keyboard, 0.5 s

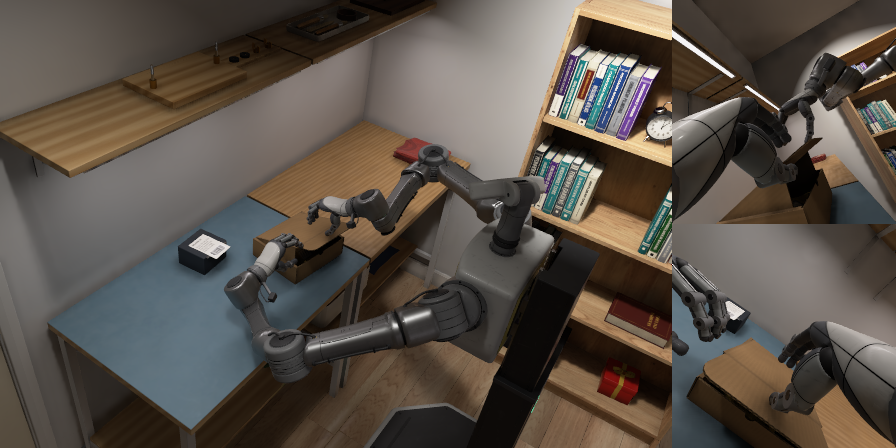R 71 1198 1561, -26 95 17, -79 -31 52, 49, tips 13 18 134, 25 83 135, 6 84 135, -11 84 131. L 1 1221 1445, 61 43 67, -12 88 -46, 35, tips 14 -24 134, 25 -75 136, 7 -76 135, -11 -76 131. Base. Camera 2161, 6 60 80, 99 -10 0

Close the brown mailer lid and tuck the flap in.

L> d11 r1 w4 i3 e4 j5 x10 thumb 1 -5 1 index 0 4 0 middle 0 4 0 ring 0 4 0
